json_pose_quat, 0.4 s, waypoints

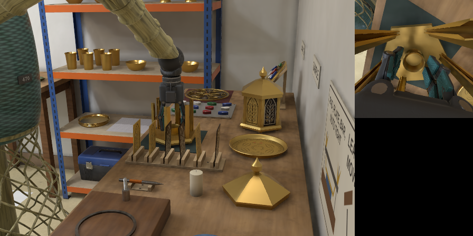R 625 220 57, 1 0 -100, 95 30 1, 57. Base. Camera 1130 -951 502, -37 88 -31, 93 38 -2
{"arm": {"position": [0.625, 0.220, 0.057], "rotation": [0.004, 0.591, 0.807, 0.001], "gripper": 0.057}, "base": [0.000, 0.000, 0.000]}

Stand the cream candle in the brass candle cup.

{"arm": {"position": [0.631, 0.209, 0.157]}}
